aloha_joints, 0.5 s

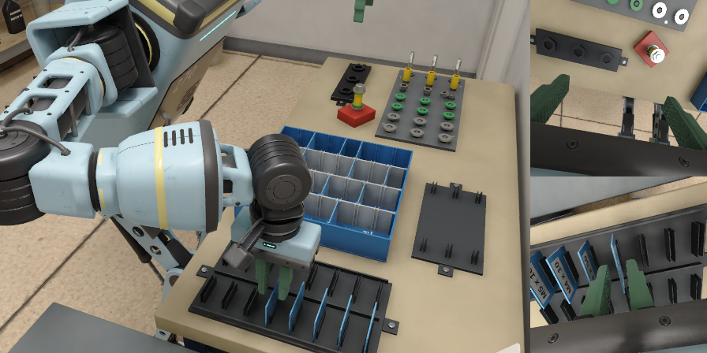R joints 132 78 -104 108 -88 88 -60, 450 -444 65, -1 0 -100, -100 1 1, 20. L joints 149 56 -92 116 -65 103 -118, 419 260 245, -1 0 -100, 0 -100 0, 110. Torso joints 363. Base. Camera 605 -908 631, -27 75 -60, 94 34 0
[2.605, 0.974, -1.610, 2.018, -1.139, 1.790, -2.053, 1.00, 2.304, 1.353, -1.812, 1.879, -1.535, 1.530, -1.042, 0.18, 0.363, 0.000, 0.000, 0.000]

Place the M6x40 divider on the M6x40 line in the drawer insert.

[2.605, 0.974, -1.610, 2.018, -1.139, 1.790, -2.053, 1.00, 2.272, 1.353, -1.821, 1.880, -1.554, 1.493, -1.041, 0.18, 0.363, 0.000, 0.000, 0.000]
